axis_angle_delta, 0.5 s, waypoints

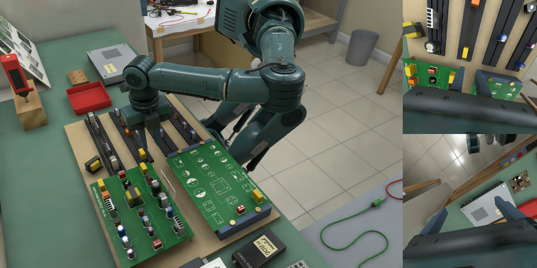R 401 -229 218, 0 0 -100, 0 100 0, 110. L 409 409 90, 0 0 -100, -93 -35 0, 25. Base. Camera 371 1035 656, -12 -74 -66, -99 15 0

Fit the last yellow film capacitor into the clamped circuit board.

right position: 0.0 0.0 0.0
left position: 2.9 -2.2 -1.1; rotation: -0.19 -0.97 -0.17 0.4
base: 0.0 0.0 0.0
